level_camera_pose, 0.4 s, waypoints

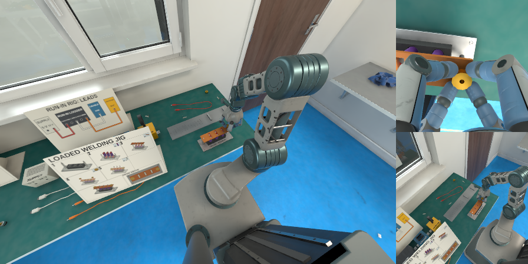R 191 668 473, 0 100 0, 98 0 -20, 22, tips 0 -21 156, 21 0 157, 0 21 156, -21 0 157. Base. Head -23 57. Camera 766, 0 84 54, 100 0 0
R548667368500600500598500480022t500500500i500500500m500500500r500500500 B500500500 E500500

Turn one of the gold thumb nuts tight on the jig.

R548667368500600500550500414025t500498500i502500500m500502500r498500500
